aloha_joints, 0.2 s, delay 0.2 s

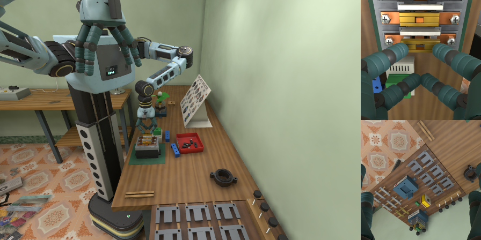R joints 135 61 -99 100 -62 115 144, 400 -299 507, 0 0 -100, 18 98 0, 112, tips 19 -66 131, 19 66 131, -19 66 132, -19 -66 131. L joints 87 13 -115 121 -107 70 -39, 267 -5 120, 0 -1 -100, -87 -49 0, 24, tips 19 19 130, 19 -21 131, -19 -7 127, -19 7 127. Torso joints 791. Base. Camera 721 -604 582, -36 80 -48, 91 42 3
[1.514, 0.225, -2.003, 2.106, -1.867, 1.214, -0.684, 0.22, 0.019, 0.019, 0.130, 0.019, -0.021, 0.131, -0.019, -0.007, 0.127, -0.019, 0.007, 0.127, 2.354, 1.072, -1.735, 1.747, -1.091, 2.012, 2.506, 1.00, 0.019, -0.066, 0.131, 0.019, 0.066, 0.131, -0.019, 0.066, 0.132, -0.019, -0.066, 0.131, 0.791, 0.000, 0.000, 0.000]

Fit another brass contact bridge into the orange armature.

[1.497, 0.221, -2.021, 2.095, -1.892, 1.201, -0.680, 0.08, 0.019, 0.011, 0.127, 0.019, -0.007, 0.126, -0.019, -0.005, 0.126, -0.019, 0.005, 0.126, 2.355, 1.073, -1.735, 1.747, -1.091, 2.012, 2.506, 1.00, 0.019, -0.066, 0.132, 0.019, 0.066, 0.131, -0.019, 0.066, 0.132, -0.019, -0.065, 0.131, 0.791, 0.000, 0.000, 0.000]
